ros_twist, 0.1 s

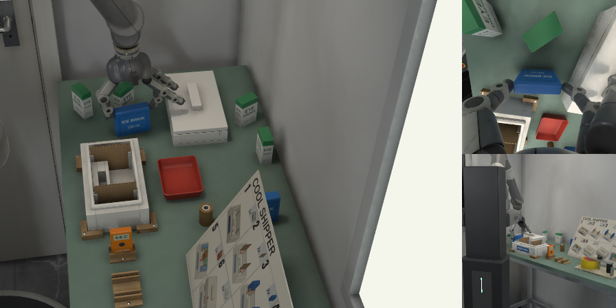R 562 48 86, 2 -1 -100, 93 -37 2, 95, tips 0 -62 176, 30 125 156, 0 56 178, -30 123 159. Base. Camera -331 -1225 1394, 51 51 -69, 74 -67 4

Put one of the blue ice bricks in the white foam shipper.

twist: {linear: {x: 0.000, y: 0.000, z: 0.000}, angular: {x: 0.00, y: 0.00, z: 0.00}}
gripper: {position: 0.077}
thumb: {thumb_x: 0.000, thumb_y: 0.000, thumb_z: 0.000}
index: {index_x: 0.000, index_y: -0.015, index_z: 0.003}
middle: {middle_x: 0.000, middle_y: -0.025, middle_z: 0.000}
ring: {ring_x: 0.000, ring_y: 0.000, ring_z: 0.000}
cmd_vel: {linear: {x: 0.000, y: 0.000}, angular: {z: 0.00}}
